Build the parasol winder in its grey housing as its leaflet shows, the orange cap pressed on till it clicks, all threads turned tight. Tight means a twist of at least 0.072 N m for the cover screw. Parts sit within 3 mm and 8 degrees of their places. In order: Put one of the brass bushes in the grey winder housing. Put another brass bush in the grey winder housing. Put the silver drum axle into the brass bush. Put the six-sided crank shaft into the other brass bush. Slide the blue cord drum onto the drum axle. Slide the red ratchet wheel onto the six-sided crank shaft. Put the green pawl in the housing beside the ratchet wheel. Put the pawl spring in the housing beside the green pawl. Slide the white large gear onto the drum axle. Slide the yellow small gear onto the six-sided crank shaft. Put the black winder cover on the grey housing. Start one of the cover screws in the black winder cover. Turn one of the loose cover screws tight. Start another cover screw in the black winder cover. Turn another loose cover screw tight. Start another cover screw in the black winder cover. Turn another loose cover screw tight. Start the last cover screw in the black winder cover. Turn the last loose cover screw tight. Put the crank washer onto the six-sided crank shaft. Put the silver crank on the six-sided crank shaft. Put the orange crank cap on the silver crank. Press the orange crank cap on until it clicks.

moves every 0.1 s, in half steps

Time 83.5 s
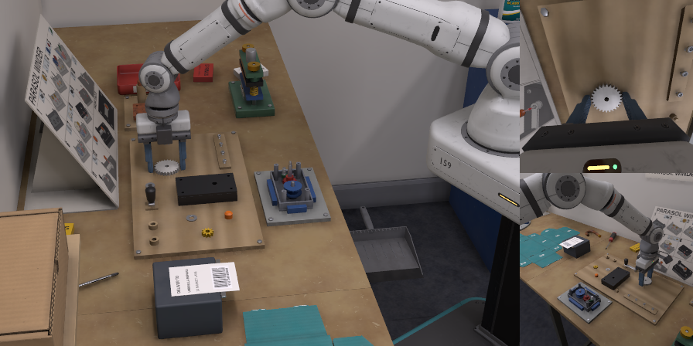C533 R454762646500600500599500515058e530652633

R500500500
R500500500500500500496
hold
R500500500500500500496
hold
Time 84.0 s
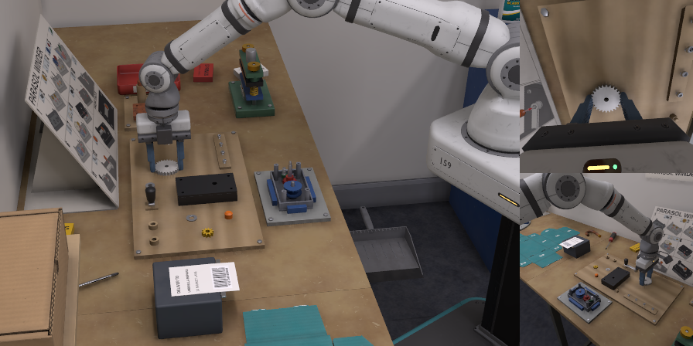C533 R454762646500600500599500515049e530652633

R500500500500500500496
hold
R500500500500500500496
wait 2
R502482499
R506460498
R519434492
R540420485500502500500
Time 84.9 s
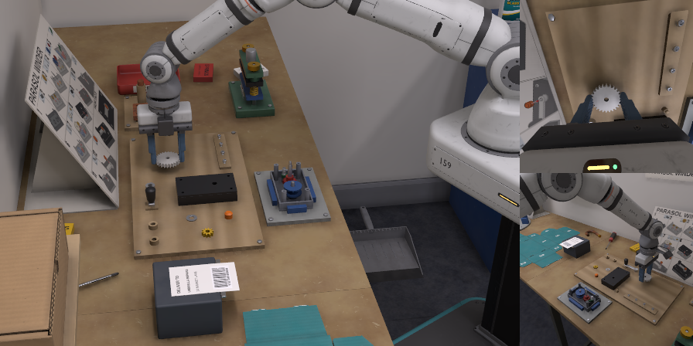C533 R455754646500600500599500515049e532645632

R564426474500504500500
R584442467
R595458464499504498500
R599468460
R601478459500504497500
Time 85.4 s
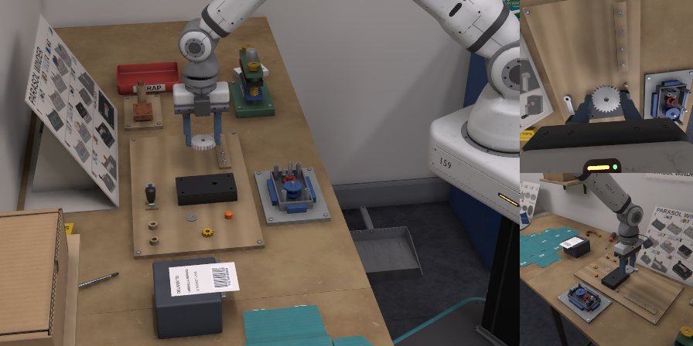C533 R477740637499600500599501511049e546619627

R604484459502504499500
R604490459500504500500
R602492460
R602498460499504498500
R601506459
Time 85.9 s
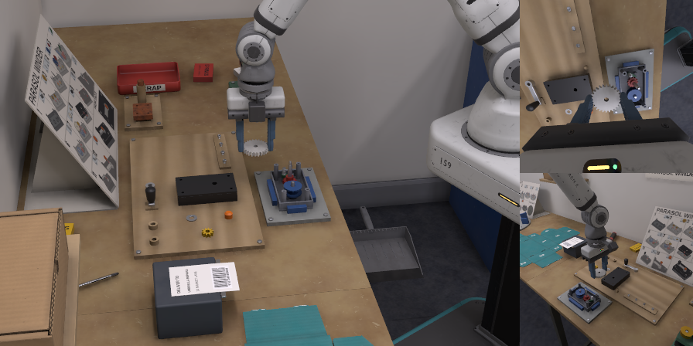C533 R505737626499600500600501508049e561604621

R592520464
R577534471499502498500
R544544482
R518548493
R504538499
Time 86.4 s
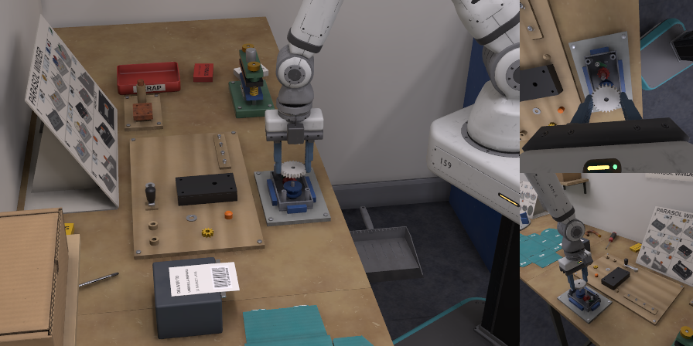C533 R521746619500600500600500506049e561604618

R500526500
R500514500
R500508500
hold
hold
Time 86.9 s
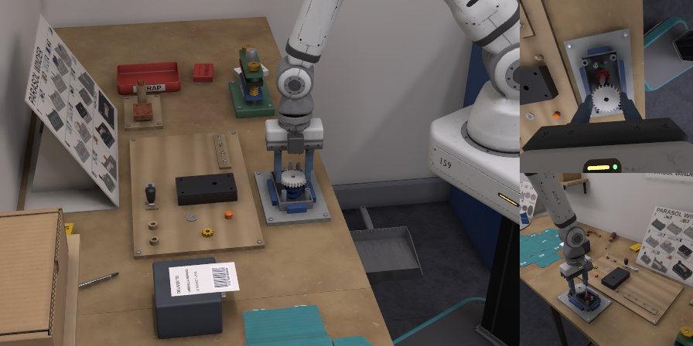C533 R522751619500600499600500506049e557606619

hold
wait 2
R498502501500502500500
R498504501500504500500
R500508500
R502508499
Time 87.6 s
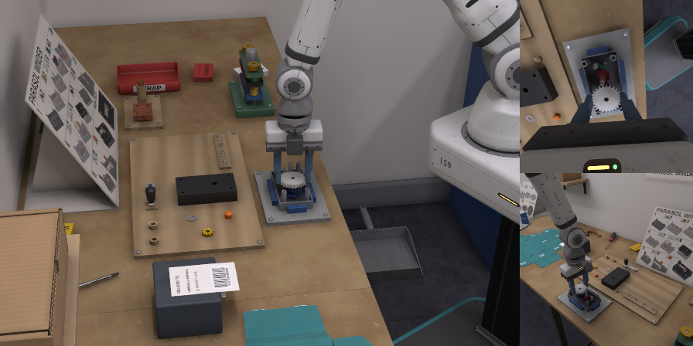C533 R521752619500600499600500504049e557607619

R500510500
R500510500
R500508500
R500504500
hold
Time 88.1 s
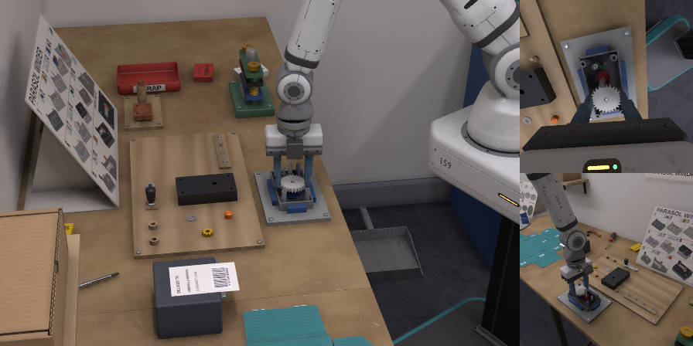C533 R521754619500600499600500504049e555609619

hold
hold
R501500502500500500510
hold
hold
hold
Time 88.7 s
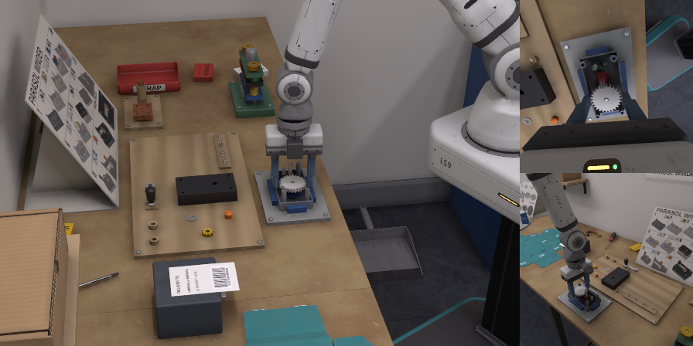C533 R521754620500600499600500504059e555609619

R500492500
R500476500
R502458499501500502474
R499448498501502502500
R485448489502516499500
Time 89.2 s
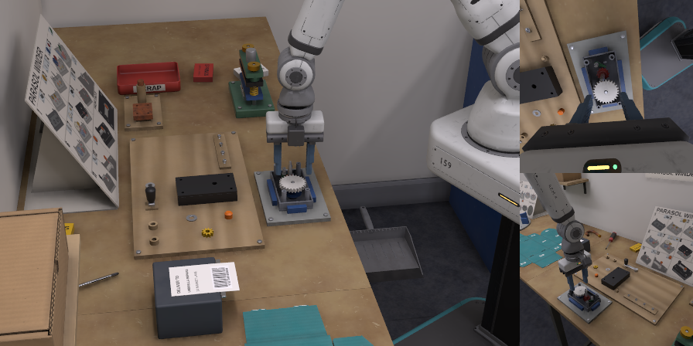C533 R521745619499600500600501502046e561603618

R462450472500538500500
R439462454500558500500
R423480441500572500500
R414496436500584500500
R413506434500592500500
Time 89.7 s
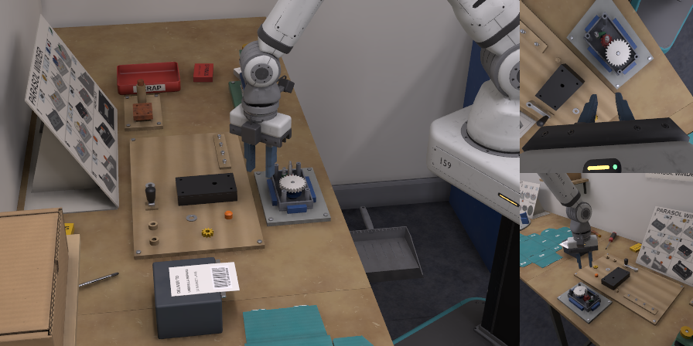C533 R503738605500600500582500443033e560605611

R416514435500594500500
R417522436500592500500
R423534441500586500500
R435546450501576502500
R452550464500560503500
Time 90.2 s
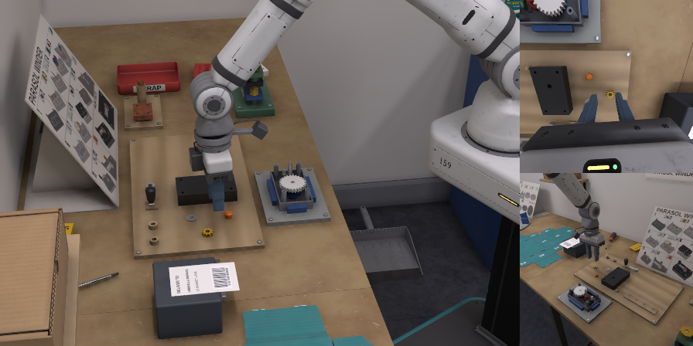C533 R483747589501600501519501402033e546620602

R471548477500542503500
R485540491498526501500
R496530498498516501500
R500518500500508500500
R500510500
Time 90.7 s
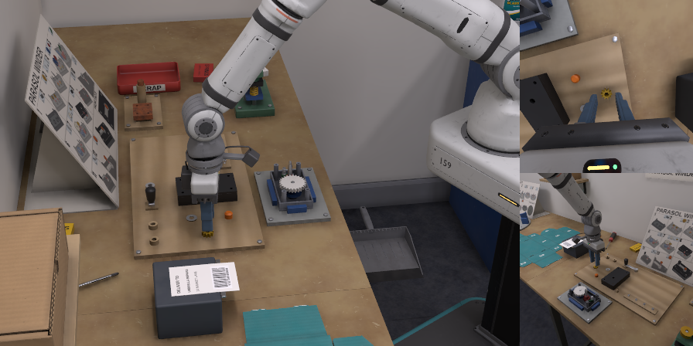C533 R480755587500600500500500400033e541628600

hold
hold
R501500502
hold
R500500500
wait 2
